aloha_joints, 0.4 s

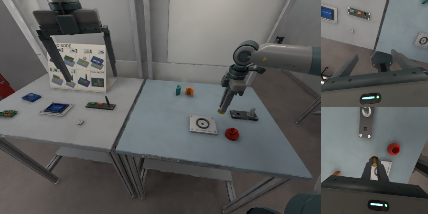R joints 118 69 -116 113 -81 87 -25, 515 -432 97, 0 -1 -100, -92 39 0, 18. L joints 123 26 -94 94 -59 98 -111, 554 96 321, 0 0 -100, 0 -100 0, 128. Torso joints 666. Camera 137 -23 518, 72 -18 -67, -25 -97 0
[2.151, 0.451, -1.646, 1.641, -1.038, 1.712, -1.932, 1.00, 2.052, 1.200, -2.018, 1.971, -1.419, 1.516, -0.444, 0.14, 0.666]

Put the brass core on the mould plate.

[2.151, 0.450, -1.645, 1.641, -1.038, 1.711, -1.931, 1.00, 1.965, 1.071, -1.988, 2.085, -1.442, 1.419, -0.199, 0.00, 0.666]
